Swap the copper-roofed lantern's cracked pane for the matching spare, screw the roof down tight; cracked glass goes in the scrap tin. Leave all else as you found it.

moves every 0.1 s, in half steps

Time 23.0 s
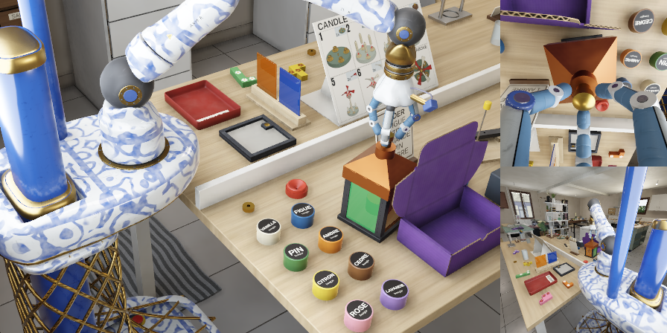C537 R578697550500600501400500491035t500475646i521513646m478513646e501618570

R498500500500564500500
R500500500500532500500e501508514
hold
hold
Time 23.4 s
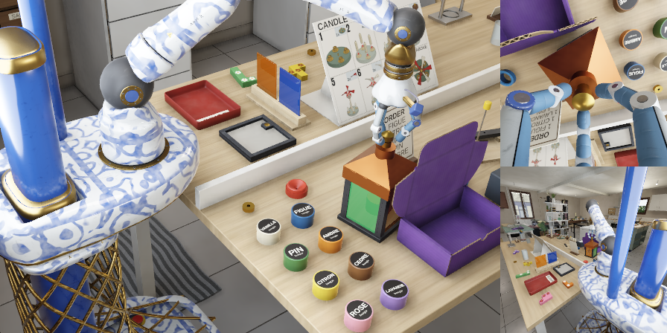C537 R578697550500600500402500521035t500475646i521513646m478513646e501620573

hold
Rt500504500i497498500m504498500
hold
Rt500504500m504498500
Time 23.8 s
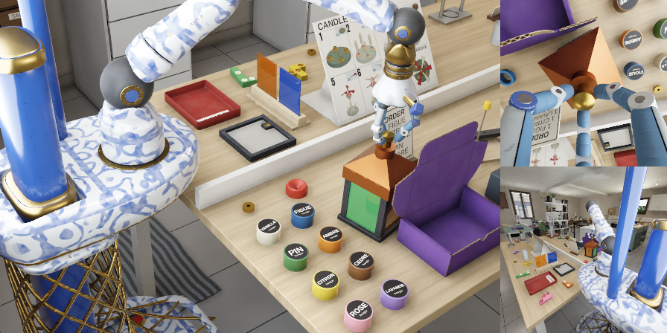C537 R578697550500600500402500521028t500478646i519511646m481511646e501620573

Rt500504500i497498500m504498500
Rt500504500i497498500m504498500
Rt500499500i497498500m500500499
Rt500503499i497498499m505497498
Rt500514493i484491491m517490490
Rt500520490i478487486m524486485
hold
R500498500500490500500
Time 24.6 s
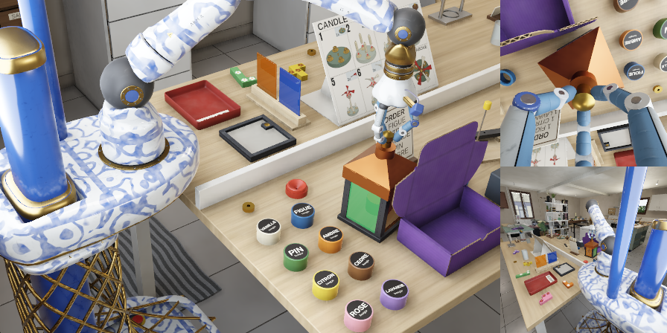C537 R578698550500600500402500521022t500481646i516509646m483510646e501620573

R500498500500464500500
R500498500500436500500m522487486
R500498500500410500500
R500498500500396500500t500520490i476486485m525485484
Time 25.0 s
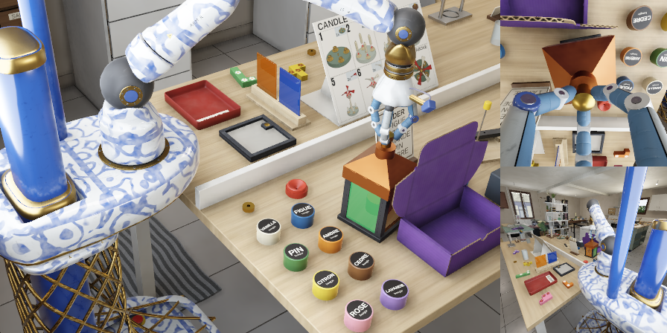C537 R578698550500600500402500478022t500481646i516509646m483510646e501619570

R498498500500390502500t500522488i474485482m528483481
R498498500500390502500t500525486i471483479m531482478
R498498502500390500500
R498498502500390500500
